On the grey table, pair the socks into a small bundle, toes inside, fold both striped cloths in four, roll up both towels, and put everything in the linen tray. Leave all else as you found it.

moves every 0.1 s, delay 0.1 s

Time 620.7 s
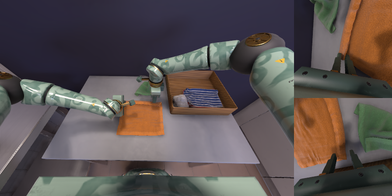C551 R513620347500600503501497600042e568532311 L467630345508575566499566425013e402550300 E500552

L500493491496500500500
L500492492495500500510
L502490495493501499500
L504488498489501498509e501478503
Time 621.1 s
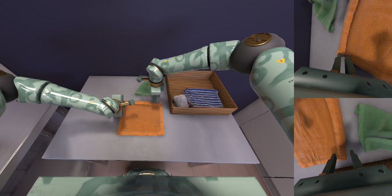C551 R513620347500600503501497600042e568532311 L467627341508579561499561421021e401547300 E500552

L506487500487501497500e504475504
L508489501487502497503
L508494502486502497500
L508498504484501497503
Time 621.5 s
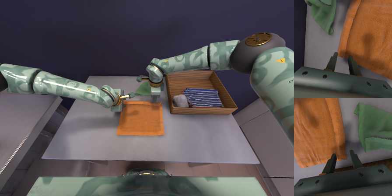C551 R513620346500600503501497600042e568532311 L469623341512588547499547412033e402538301 E500552

L508499506484500497500
L508499507484500497503
L507499508484501497500
L507499508484501497503
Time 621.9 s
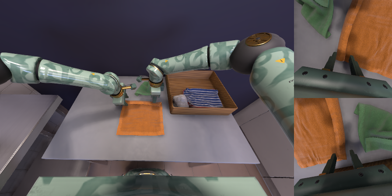C551 R513620346500600503501497600042e568532311 L473622344516595526500526403039e407534304 E500552

L507500507484501497500
L506500505485500497500
L504500502490500498500
hold
